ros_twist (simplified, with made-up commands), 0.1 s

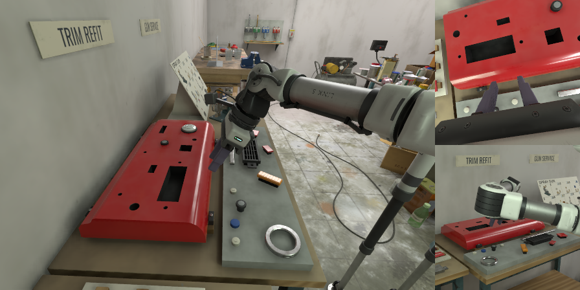R 789 37 966, 46 3 -89, 6 -100 0, 40. Base. Camera 752 481 1275, 6 -86 -51, -100 -8 3

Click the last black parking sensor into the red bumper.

twist: {linear: {x: -0.179, y: 0.140, z: -0.025}, angular: {x: 0.00, y: 0.01, z: 0.20}}
gripper: {position: 0.040}
cmd_vel: {linear: {x: 0.000, y: 0.000}, angular: {z: 0.00}}
